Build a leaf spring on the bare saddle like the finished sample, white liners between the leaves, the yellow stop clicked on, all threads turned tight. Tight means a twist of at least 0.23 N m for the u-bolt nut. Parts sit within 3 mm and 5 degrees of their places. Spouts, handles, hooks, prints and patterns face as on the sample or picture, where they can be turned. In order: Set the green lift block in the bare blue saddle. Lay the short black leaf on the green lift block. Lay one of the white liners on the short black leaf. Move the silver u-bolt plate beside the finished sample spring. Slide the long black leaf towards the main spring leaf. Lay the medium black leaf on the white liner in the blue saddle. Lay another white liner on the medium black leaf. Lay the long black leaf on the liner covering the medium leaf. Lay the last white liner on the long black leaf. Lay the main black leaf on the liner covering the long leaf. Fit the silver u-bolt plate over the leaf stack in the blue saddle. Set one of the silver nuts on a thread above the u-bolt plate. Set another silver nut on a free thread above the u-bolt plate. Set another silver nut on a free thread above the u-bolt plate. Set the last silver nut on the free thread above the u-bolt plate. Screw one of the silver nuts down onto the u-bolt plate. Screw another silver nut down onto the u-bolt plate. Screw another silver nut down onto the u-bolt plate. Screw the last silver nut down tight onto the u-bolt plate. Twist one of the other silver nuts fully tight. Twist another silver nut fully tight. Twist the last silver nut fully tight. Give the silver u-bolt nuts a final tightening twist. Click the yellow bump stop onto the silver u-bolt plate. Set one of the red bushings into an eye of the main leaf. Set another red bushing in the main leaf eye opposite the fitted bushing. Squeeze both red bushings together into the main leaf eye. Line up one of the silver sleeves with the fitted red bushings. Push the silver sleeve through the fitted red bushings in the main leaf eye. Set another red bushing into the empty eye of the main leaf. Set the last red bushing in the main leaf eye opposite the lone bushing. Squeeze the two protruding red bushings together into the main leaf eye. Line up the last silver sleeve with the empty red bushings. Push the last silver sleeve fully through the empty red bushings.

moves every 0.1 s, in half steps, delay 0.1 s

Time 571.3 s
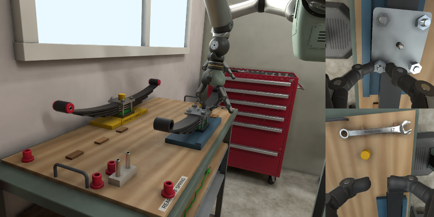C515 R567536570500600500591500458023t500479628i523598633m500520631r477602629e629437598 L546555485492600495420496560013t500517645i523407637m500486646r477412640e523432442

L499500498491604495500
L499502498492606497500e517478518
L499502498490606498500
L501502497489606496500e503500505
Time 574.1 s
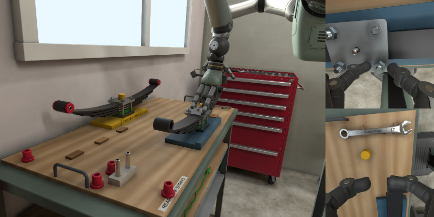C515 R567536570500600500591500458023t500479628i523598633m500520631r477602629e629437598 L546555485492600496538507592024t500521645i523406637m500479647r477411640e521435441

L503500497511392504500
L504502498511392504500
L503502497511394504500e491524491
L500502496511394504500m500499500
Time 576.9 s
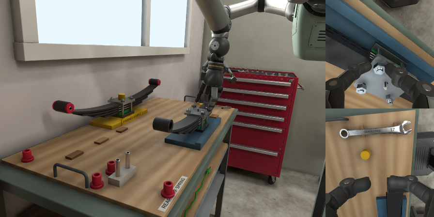C515 R567536570500600500591500458023t500479628i523598633m500520631r477602629e628437598 L546555484492600496492495400017t500516644i523411639m500481646r477408638e517446435

L497500499489610496500t500497499i500502501m500503499r500504502e508478512
L499500498491606495500t500496499r500505503
L503500497489608496500r500505503e507478510
L503500497489608496500m500504499r500503502
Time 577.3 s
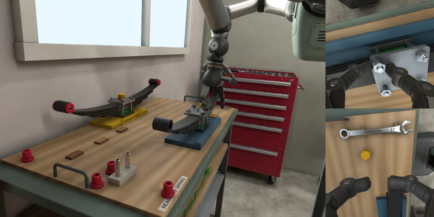C515 R567536570500600500591500458023t500479628i523598633m500520631r477602629e629437598 L545555485492600496421491439019t500517644i523414641m500481646r477411639e518441437

L502500495489608496500t500497499m500507498e511478515
L502502495489608496500t500496499
L501502497489608496500m500506499
L502500499489608496500m500504499e511476515
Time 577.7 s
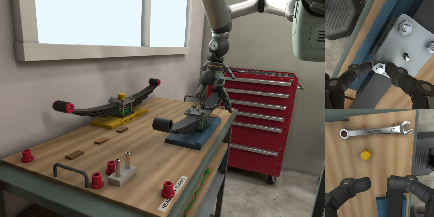C515 R567536570500600500591500458023t500479628i523598633m500520631r477602629e629437598 L545555484491600496402492517017t500517644i523414641m500482646r477413641e520436440

L502500499489608496500
L504500498489608494500
L503500497489608494500m500505498e516476517
L501502497491608495500
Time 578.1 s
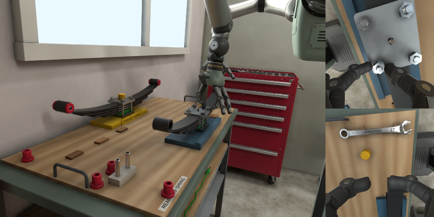C515 R567536570500600500591500458023t500479628i523598633m500520631r477602629e629437598 L545555485491599495445499583016t500516644i523414641m500483646r477414641e524431443

L503502497491608495500
L503502497489608496500
L503502497489608494500e503500505
L501500497489608494500m500504499
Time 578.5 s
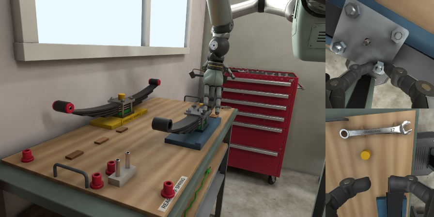C515 R567536570500600500591500458023t500479628i523598633m500520631r477602629e629437598 L546555485491599496524506597015t500515644i523414641m500483645r477414641e526428445

L500500496489606496500e497502499
L500500496489610496500e497504499
L500500496489610496500m500503499
L500500496491608495500t500499500m500501500e500504500
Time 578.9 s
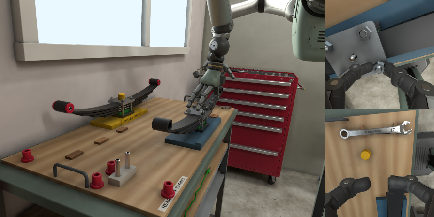C515 R567536570500600500591500458023t500479628i523598633m500520631r477602629e629437598 L546555485491600496587510548016t500516644i523413640m500483646r477414641e526427446

L500500496489606496500t500500499m500500499
L498500496491598495500t500501500m500499500
L499500498492582497500
L499500498496548500500t500501500m500499500
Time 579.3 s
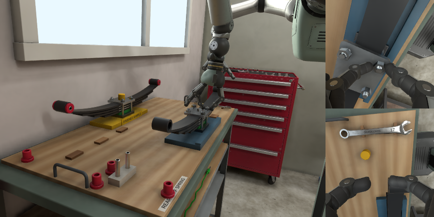C515 R567536570500600500591500458023t500479628i523598633m500520631r477602629e629437598 L546555484492600496596507473018t500517644i523413640m500482645r477413641e528425447

L499500498500516500500
Lm500500499
L500498496500500500500m500501500
L500498496500494500500
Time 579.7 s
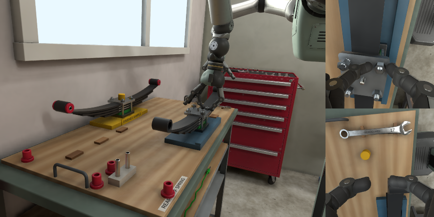C515 R567536570500600500591500458023t500479628i523598633m500520631r477602629e629437598 L546555485491600496591506460019t500519644i523413640m500482645r477413641e528425447

L501500497503466503500
L502500499506434504500
L502498499508412503500t500498499
L501498497511402504500
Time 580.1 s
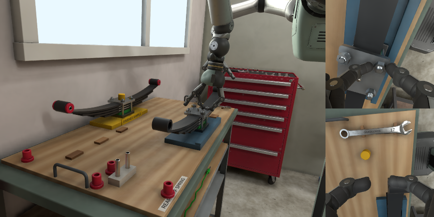C515 R567536570500600500591500458023t500479628i523598633m500520631r477602629e629437598 L546555484491600495599508493019t500518644i523413640m500482645r477413641e526428445

L501500497511398504500
L501500497511398504500t500499500
L501500497509398505500
L501500497509396505500e490520493
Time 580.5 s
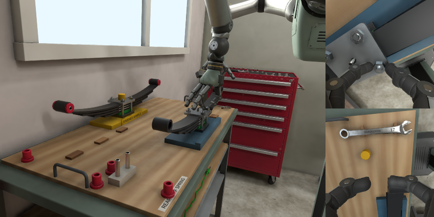C515 R567536570500600500591500458023t500479628i523598633m500520631r477602629e629437598 L546555484492600496575509565018t500518644i523413640m500482646r477413641e522433441

L501500497509396505500
L501500497510398507500t500500501
L501500497511396506500
L501500497511396504500t500501500
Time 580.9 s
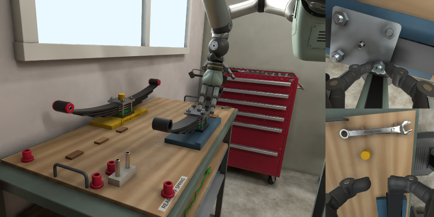C515 R567536570500600500591500458023t500479628i523598633m500520631r477602629e629437598 L545555485491599496506505600018t500517644i523413640m500482645r477413641e520438439

L503500497511398504500e491522491
L500500496509398505500
L497502493509396505500t500496499m500501500
L492500488507396506500t500494498e493518490
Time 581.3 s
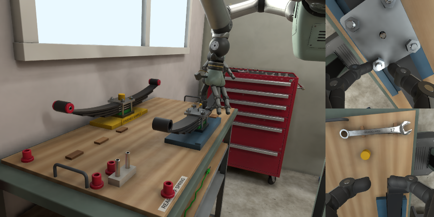C515 R567536571500600500591500458023t500479628i523598633m500520631r477602629e629437598 L546555486492600496434497575022t500521645i523413640m500482645r477413641e518443437

L496502491509396505500e494516492
L500502496509396505500e497520497
L504500498509398505500
L503500501510398507500
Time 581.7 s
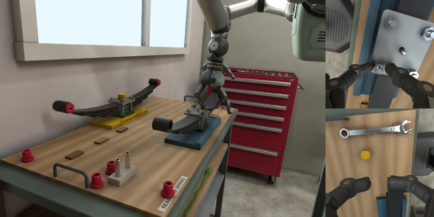C515 R566536570500600500591500458023t500479628i523598633m500520631r477602629e629437598 L545555484492600495400492506018t500517644i523413640m500482645r477413641e517447435

L500498500511398506500e497512495
L499500498511396504500e499492498
L498502496509396505500t500498500
L500502496509396505500m500503500e500512500
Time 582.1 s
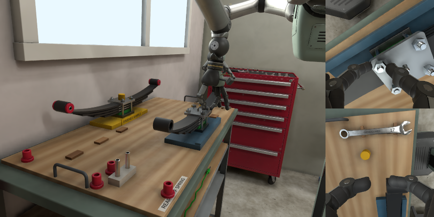C515 R567536570500600500591500458023t500479628i523598633m500520631r477602629e628437598 L545555485492600496426491433020t500518644i523413640m500481646r477413641e516448434

L503500497511398504500e503498501
L501500497511396504500t500501501i500484489m500500501r500484488e504490505
L503500497509398505500t500502501m500502501
L503500497509398505500t500499500i500488491m500503499r500488491
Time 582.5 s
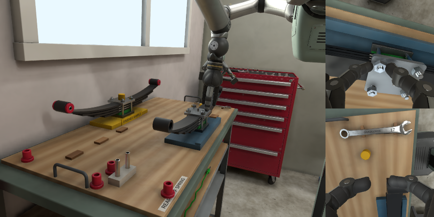C515 R567536570500600500591500458023t500479628i523598633m500520631r477602629e629437598 L545555485492600496495495400020t500518644i523405636m500481647r477406636e516448434

L501502497509406505500t500497499i500501501m500507498r500500501
L497502495509420505500i500505504r500505504e497516495
L496502491504454505500i500506505r500506505
L492500488501482502500m500509497r500506505
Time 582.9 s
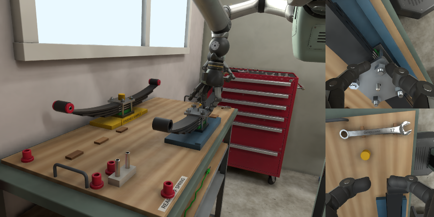C515 R567536571500600500591500458023t500479628i523598633m500520631r477602629e629437598 L547555486492600497555502417021t500517644i523402634m500478647r477403634e516451434

L490500487i500505503r500507505
Lr500505503
Li500504502r500501501
Li500505503r500502501
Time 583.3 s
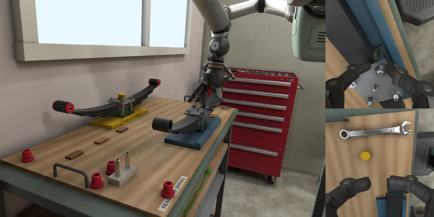C515 R567536570500600500591500458023t500479628i523598633m500520631r477602629e628437598 L547555486493600497558502418021t500517644i523409638m500479647r477408638e515451433

Li500505503
Lr500501500
L491500486497504503500r500502501
L490500487495532503500r500502501
L490500487491564500500
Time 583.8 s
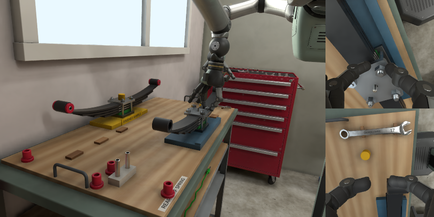C515 R567536570500600500591500458023t500479628i523598633m500520631r477602629e628437598 L547555486492600497553502415021t500517644i523413640m500479647r477411639e516451433

L492500488490586498500r500502501e503480507
L494500492490600498500e504478509
L490498498490606498500e509476514
L483498501491604500500
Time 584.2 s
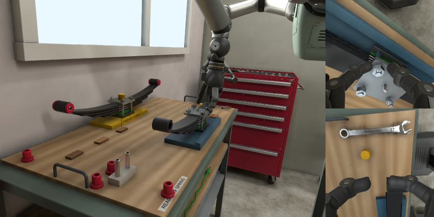C515 R567536570500600500591500458023t500479628i523598633m500520631r477602629e628437598 L548555484493600496491496401019t500520645i523413640m500483646r477413640e517447435

L475498503491606500500
L470496507494608501500t500495499
L465496516496608502500m500502500e509468511
L466496527496610502500t500499500e512464517
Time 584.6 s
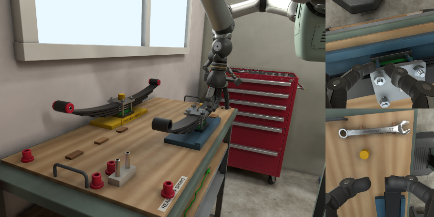C515 R567535569500600500591500458023t500479628i523598633m500520631r477602629e628437598 L548555482493600495424491436009t500514643i523413640m500487645r477413641e518443436

L488500512492610497500t500499500m500504499e511474515
L495498509494606496500
L500500504492606497500m500508498
L502500499492606497500
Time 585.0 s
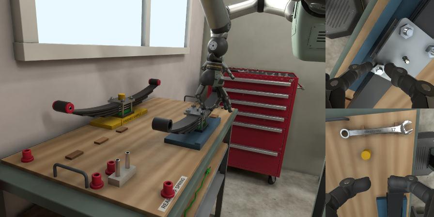C515 R566536571500600500591500458023t500479628i523598633m500520631r477602629e628437598 L545555484492600495401493510016t500516644i523413640m500482646r477413641e520438439

L504500498492606497500m500506498e510480513
L504500498491604495500m500505499
L501500497489606496500e515476517
L501500497489606496500
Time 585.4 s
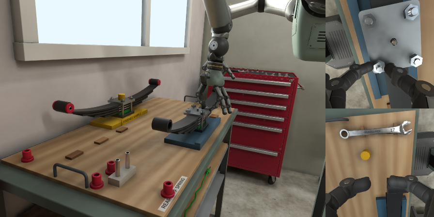C515 R567536570500600500591500458023t500479628i523598633m500520631r477602629e629437598 L545555485492600496437498578017t500516644i523413640m500481647r477413641e522433442

L500502496489606496500
L496502495489606496500e512478512
L489500494490606498500
L481500498493604499500m500509497e506488504
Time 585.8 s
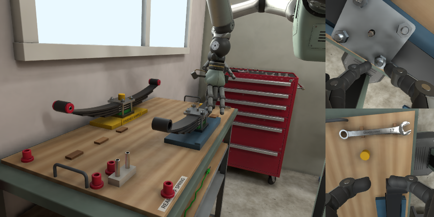C515 R567536570500600500591500458023t500479628i523598633m500520631r477602629e629437598 L548555484493600495502505600017t500515644i523413640m500480647r477413641e525430444

L476498505493606499500m500508497e502494499
L471496509494608501500t500499500m500507498e506490504
L470496516496608500500e502498499
L492502506492606497500e499502498
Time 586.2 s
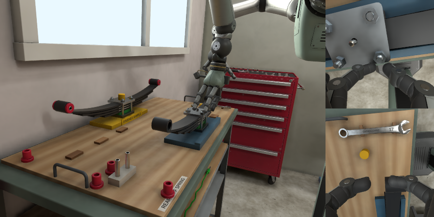C515 R567536570500600500591500458023t500479628i523598633m500520631r477602629e628437598 L546555483492600495578509562012t500516644i523413640m500487645r477413641e526428445

L499500503492606497500t500499499i500496498m500502499r500496498
L502500499492604497500t500503500i500490494m500499499r500490493
L502500495492596497500t500505501i500488491m500496501r500487491
L502500495492580497500t500506501i500489491m500496501r500488491
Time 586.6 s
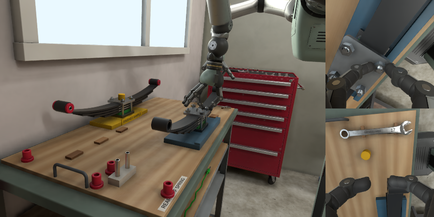C515 R567536571500600500591500458023t500479628i523598633m500520631r477602629e629437598 L545555485492600496599508489016t500517644i523407637m500483646r477407637e528425446

L501500497495548498500m500496501
L501500497
Lt500501500
Lm500497500
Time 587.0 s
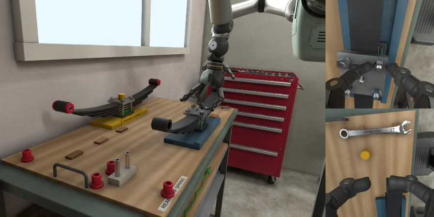C515 R567536570500600500591500458023t500479628i523598633m500520631r477602629e629437598 L545555484491600496591506460023t500522645i523398630m500481646r477398630e529424447

L501500497501494502500
L501500497503466503500
L503500497507434501500m500498501
L501500497510414502500e486516489
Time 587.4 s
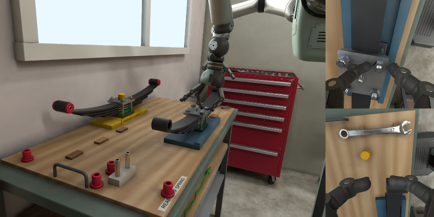C515 R567536570500600500591500458023t500479628i523598633m500520631r477602629e629437598 L545555484491600496597508477026t500522645i523398629m500479646r477398630e527425446

L501500497509402505500
L501500497509398505500
L502500499511398504500m500501500
L501500497511398504500
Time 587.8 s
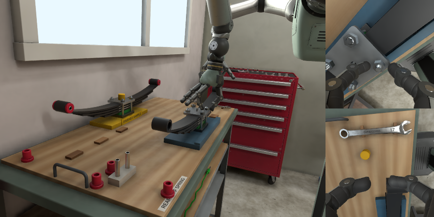C515 R567536570500600500591500458023t500479628i523598633m500520631r477602629e629437598 L545555485491600496587510549027t500522645i523398629m500478647r477398630e524430443

L500500496509396505500e489522490
L501500497509398505500m500501500
L501500497511396504500m500501500
L503500497511396504500m500501500
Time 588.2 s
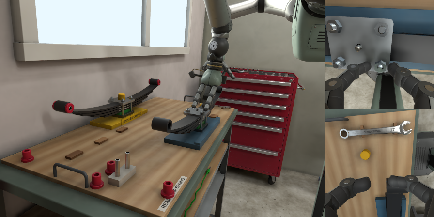C515 R567536570500600500591500458023t500479628i523598633m500520631r477602629e629437598 L545555485491600495526507596025t500522645i523398629m500479647r477398630e521435440

L503502497511396504500e489524490
L504502498511398504500
L501502497509398505500m500500501
L497502495509398505500e495520494
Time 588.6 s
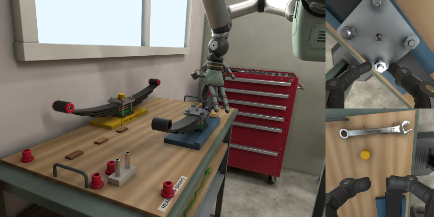C515 R567536570500600500591500458023t500479628i523598633m500520631r477602629e629437598 L546555485492600496450499587027t500524645i523398629m500480646r477398630e519440438

L492500488508396507500t500496499
L487500482508394507500
L481500473505392506500t500495499
L481500465503392505500
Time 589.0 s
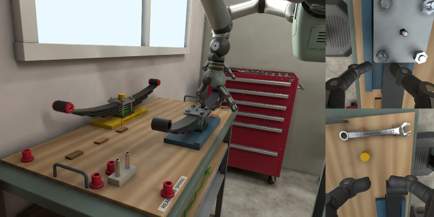C515 R567536572500600500591500458023t500479628i523598633m500520631r477602629e629437598 L547555490493600499404493528025t500523645i523398629m500480647r477398630e517445437

L485500454503392505500e496516491
L500500487511394506500t500501500
L503500501509394505500m500501499
L502500508507394506500t500502501e502506508
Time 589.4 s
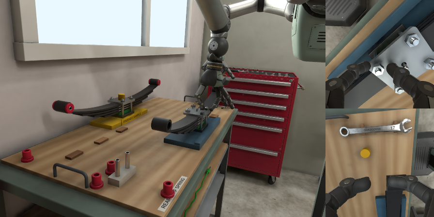C515 R566535569500600501591500458023t500479628i523598633m500520631r477602629e628437598 L545555483492600497414491450024t500520644i523398629m500478647r477398630e516449433

L498502505507396506500m500502499e505488511
L498502501509396505500m500501500
L501500497511396504500t500498500
L502500495511398504500t500495500m500504501e501498502
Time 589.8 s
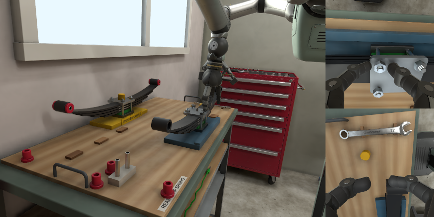C515 R567536571500600500591500458023t500479628i523598633m500520631r477602629e629437598 L545555485492600495476494403024t500521645i523398629m500480646r477398630e516449433

L503502497511400504500t500495500e503490505
L504502498509406505500t500495500m500501500
L501502497509420505500t500499500m500505498
L495502494504452505500t500497499i500502502m500511496r500502501
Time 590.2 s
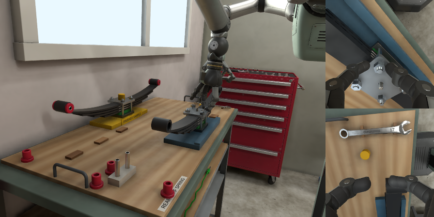C515 R567536570500600500591500458023t500479628i523598633m500520631r477602629e629437598 L546555485492600496546500411023t500517645i523398629m500476648r477398630e516450434

Li500504503m500513496r500505504
L492500488i500505504r500506505
Li500506505r500506505
L492500488498504501500i500505504r500506505
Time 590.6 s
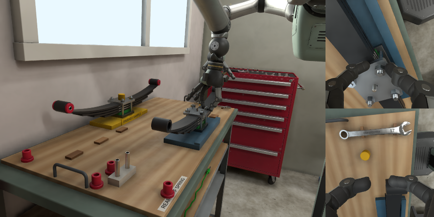C515 R567536571500600500591500458023t500479628i523598633m500520631r477602629e628437598 L546555486492600497558502418023t500517645i523402632m500477648r477403633e516450434

L492500488496532500500i500505504r500507505e504488505
L492500488493564499500i500506504r500505503e506480508
L496500491490586498500i500506504r500502501
L493498494490600498500i500506504r500502501
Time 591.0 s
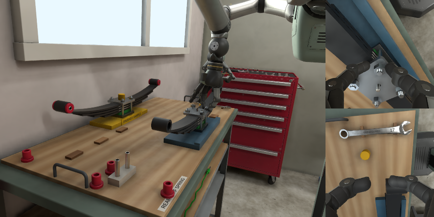C515 R567536570500600500591500458023t500479628i523598633m500520631r477602629e628437598 L546555485492600497528499404022t500518645i523408637m500479647r477410639e516447434

L489498496490604498500r500503502
L482498499491606500500e508474512
L477498502491608500500e508472512
L471496509494606501500t500496499m500503500e510472513
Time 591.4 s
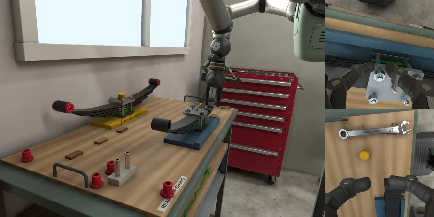C515 R567536570500600500591500458023t500479628i523598633m500520631r477602629e628437598 L549556483494600495453493412011t500516644i523413640m500487645r477412640e518444436

L468496517496606502500m500502500r500501500e509472511
L467494524496608502500t500499500m500502500e510472513
L487500515492610497500m500504499e511476515
L497500512492608497500e512476516
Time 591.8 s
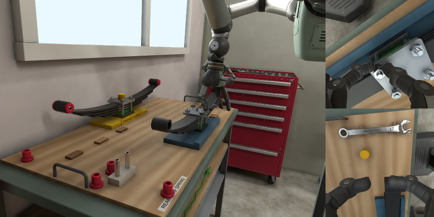C515 R566536570500600500591500458023t500479628i523598633m500520631r477602629e628437598 L545555483492600495405491471014t500514644i523413641m500483647r477414641e519438438

L503498505492606497500e512478516
L503500503492606497500
L504500500491606495500m500507498e514478516
L504500498491604495500
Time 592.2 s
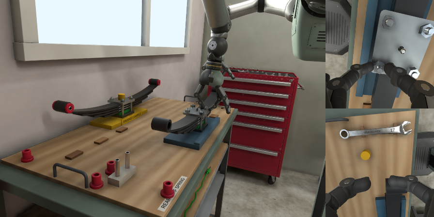C515 R567536571500600500591500458023t500479628i523598633m500520631r477602629e629437598 L544555485491599495413495549014t500516645i523413641m500484647r477414641e522433442

L504502498491604495500
L503502497491606495500e514480516
L500502496489606496500
L495502494490604498500e506494508
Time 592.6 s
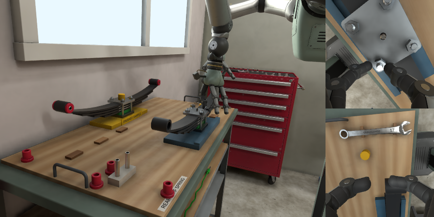C515 R567536570500600500591500458023t500479628i523598633m500520631r477602629e629437598 L546555485492600496473502596018t500515644i523413641m500480648r477414641e525428445

L489502494490604498500e499502498
L481500498490606498500m500510497
L478498504493606499500e499500498
L474498510494606501500e500496500
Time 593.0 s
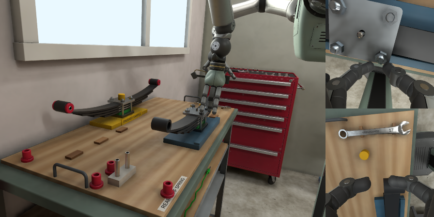C515 R567536570500600500591500458023t500479628i523598633m500520631r477602629e628437598 L548555483493600494539508592011t500513644i523413641m500485646r477414641e526428445

L473496517496606500500e503492503
L486500509492608497500e499502498
L495500504492606497500t500498499i500497498m500502499r500496498
L500500500492602497500t500502500i500490493m500499499r500490494
